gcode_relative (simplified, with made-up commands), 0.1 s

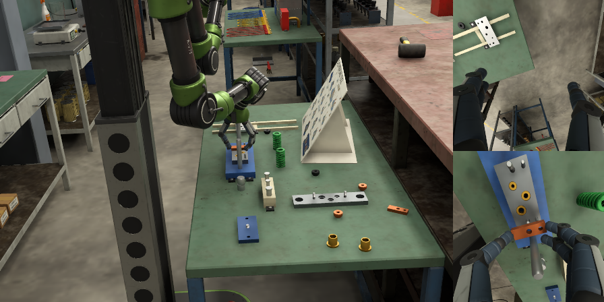R 219 140 93, 2 0 -100, 99 -17 2, 47, tips 0 -33 145, 12 35 147, -12 27 146. L 100 619 365, -6 15 -99, -91 39 12, 126, tips 0 75 145, 12 -74 147, -12 -74 147. Base. Camera 249 -1501 822, -4 91 -41, 100 1 -6

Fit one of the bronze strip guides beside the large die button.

T1 G91 G1 X0.0 Y0.0 Z0.0 A0.0 B0.0 C0.0 S31.9
T1 M100 (index) 0.0 -1.2 0.3
T1 M100 (middle) 0.0 -1.3 0.0
T2 G91 G1 X0.4 Y0.2 Z-0.1
